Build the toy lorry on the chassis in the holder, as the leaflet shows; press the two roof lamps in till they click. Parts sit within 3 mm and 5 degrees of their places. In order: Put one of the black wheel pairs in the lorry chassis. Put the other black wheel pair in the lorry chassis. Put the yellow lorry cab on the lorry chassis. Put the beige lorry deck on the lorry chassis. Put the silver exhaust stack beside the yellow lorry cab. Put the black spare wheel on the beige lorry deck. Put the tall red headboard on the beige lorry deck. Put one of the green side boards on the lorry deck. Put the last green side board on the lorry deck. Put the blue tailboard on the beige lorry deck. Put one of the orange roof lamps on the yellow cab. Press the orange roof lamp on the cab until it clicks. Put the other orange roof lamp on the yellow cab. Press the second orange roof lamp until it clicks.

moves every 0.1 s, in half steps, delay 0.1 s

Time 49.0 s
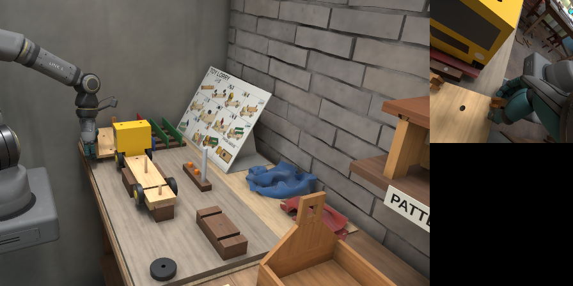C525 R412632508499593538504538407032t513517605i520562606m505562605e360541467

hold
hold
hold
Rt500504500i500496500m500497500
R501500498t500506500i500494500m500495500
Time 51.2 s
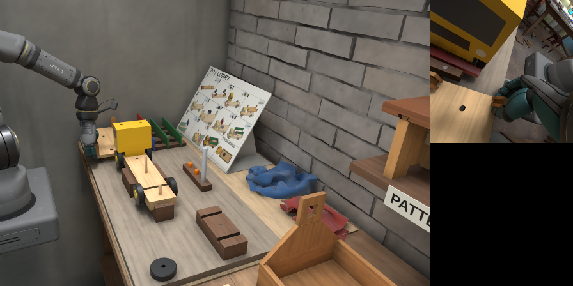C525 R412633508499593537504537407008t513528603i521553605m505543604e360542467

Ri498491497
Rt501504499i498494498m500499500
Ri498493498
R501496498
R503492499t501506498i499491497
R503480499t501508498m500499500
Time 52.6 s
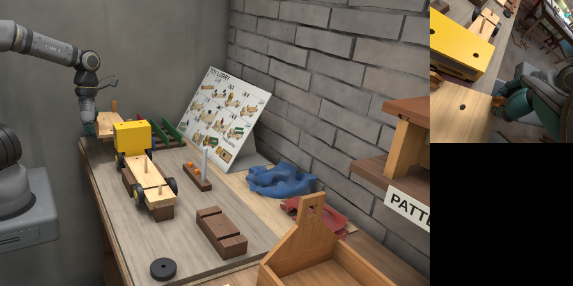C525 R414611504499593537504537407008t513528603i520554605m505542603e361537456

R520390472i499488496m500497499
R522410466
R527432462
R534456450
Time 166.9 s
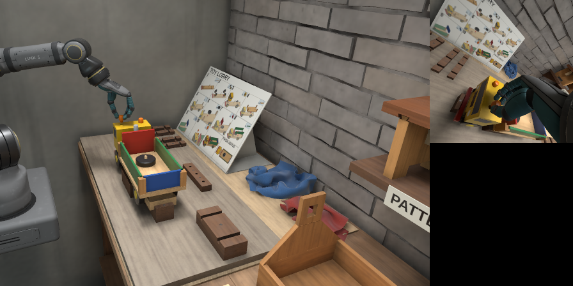C525 R436597502501600497600499506010t513528604i520550605m505551605e335569484

R501512498
R503514499
R503514499
R503514499
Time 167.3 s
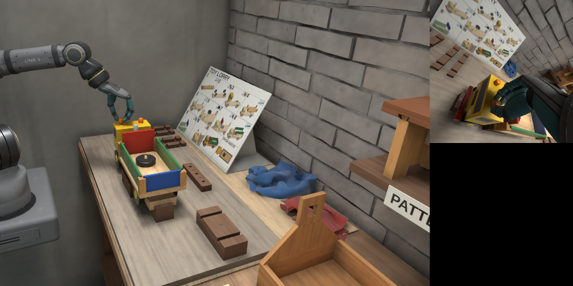C525 R436600502501600496600499506010t513528604i520550605m505551605e335570484

R503512499
R503510499
hold
hold
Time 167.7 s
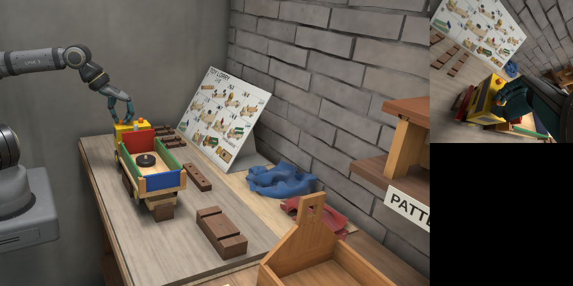C525 R436601502502600496600499506010t513528604i520550605m505551605e335571484

R503498499
hold
hold
hold
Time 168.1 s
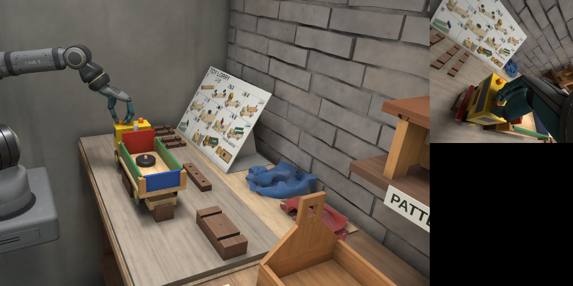C525 R436601502501600496600499506010t513528604i520549605m505551605e335570484

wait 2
Rt500502500i500499500
Rt500501500i500499500m500499500
R501498498t500499500i500501500m500501500
R501496498t500499500i500502500m500502500
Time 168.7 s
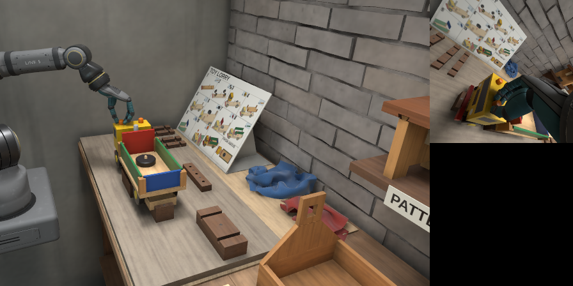C525 R436601502501600496600499506011t513527605i520550605m505551606e335570484

R504494497502500501500t500498500i500503500m500503500
R504492495505500503500t500497500i500503500m500503500
R507488494509500504500t500495500i500506500m500505500e507496503
R507486494
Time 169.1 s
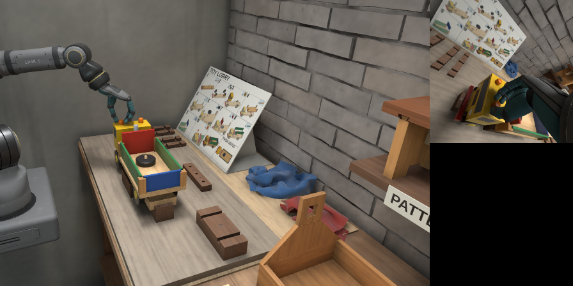C525 R436600502501600497600499506017t513525605i520553605m505555605e335570484

R508486497505500503500
R510486498
R512488499
R513490500
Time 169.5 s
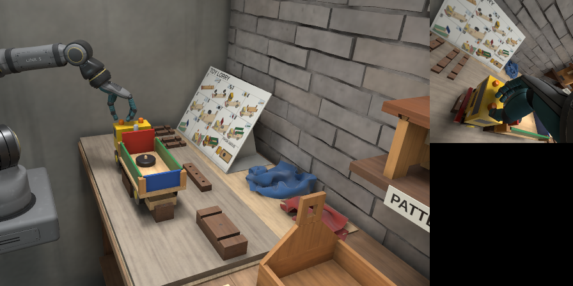C525 R437598502500600500600500506024t513521605i520557605m505558605e337569485

R515492500
R518494500
R518498500
R516502499
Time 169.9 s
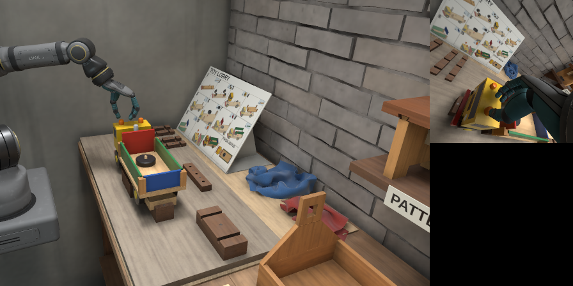C525 R439597502499600500600501507024t513521605i520557605m505558605e338568485

R512504499
R507506499
R504508500
R504510500
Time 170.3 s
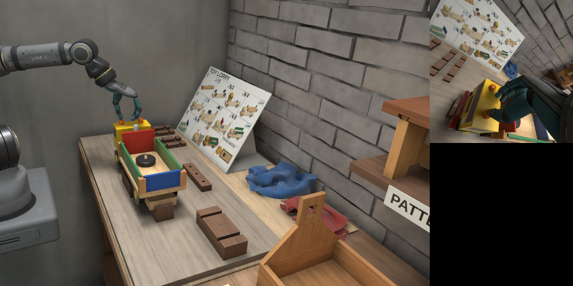C525 R441598502500600500600500506024t513521605i520557605m505558605e340567486

R504512500
R504514500
R506518501
R507520499t500501500
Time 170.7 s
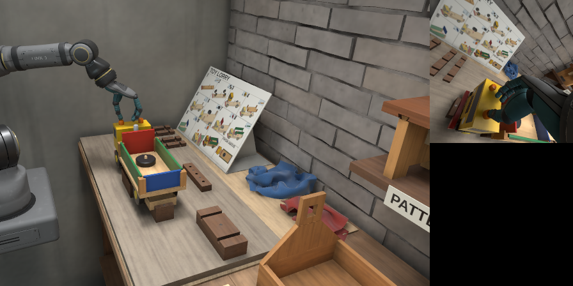C525 R441598502499600500600501507025t513520605i520557605m505558605e340567486

R507522499
R503500499t500502500
Rt500503500
Rt500504500
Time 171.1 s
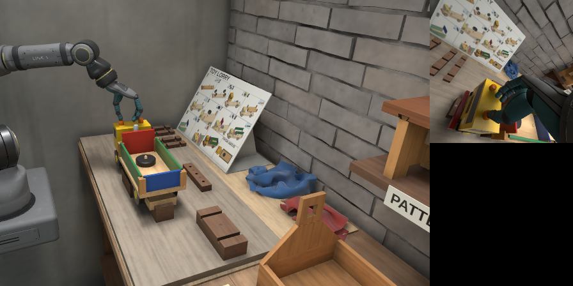C525 R441598502499600500600501507026t512519604i520557605m505558605e340566486

hold
hold
hold
R501502498t501498500i500505500m500504500
R501498498t501491500i500511500m500510500
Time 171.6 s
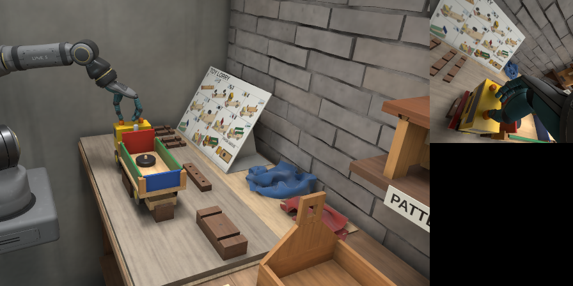C525 R441598502499600500600501507025t512520605i520557605m505558605e340566486

R501486498t501483499i500516500m500515500
R501470498t500482499i500514500m500514500
R500448496t500489500
R493430490
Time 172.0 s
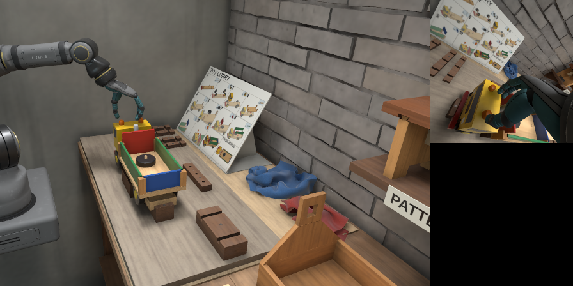C525 R441596502500600500600500507052t513507604i520572605m505572606e340566485

R476422476e494492489
R458424458t500501500e481510493
R444432445e474530503
R440440443e474532503
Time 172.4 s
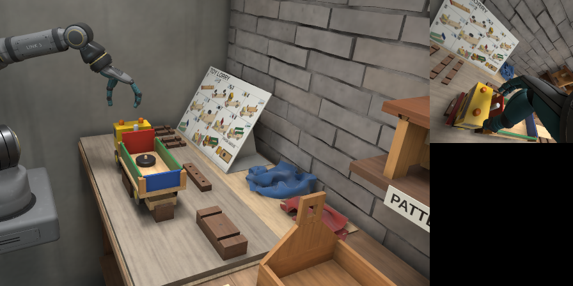C525 R438585499500600500600500506061t513502605i520575605m505576606e339565484

R449454452e480528504
R463468465e489518504
R479482479e496512505
hold
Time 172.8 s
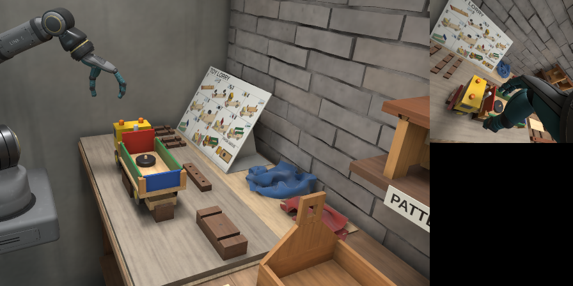C525 R429577491500600500600500507060t513503605i520575605m505576606e336569484

hold
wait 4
R504498497
hold
hold
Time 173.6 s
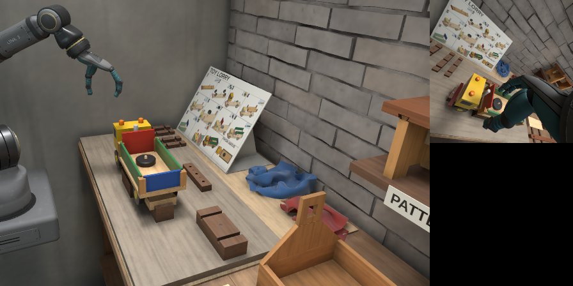C525 R428576490500600500600500507060t513503605i520575605m505576606e336570485

hold
hold
hold
hold
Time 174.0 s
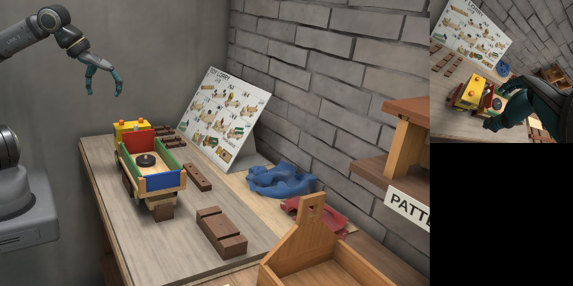C525 R428576490500600500600500507060t513503605i520575605m505576606e336570485

hold
hold
hold
hold
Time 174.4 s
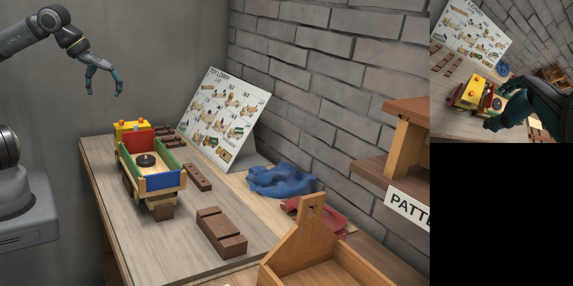C525 R428576490500600500600500507060t513503605i520575605m505576606e336570485

done
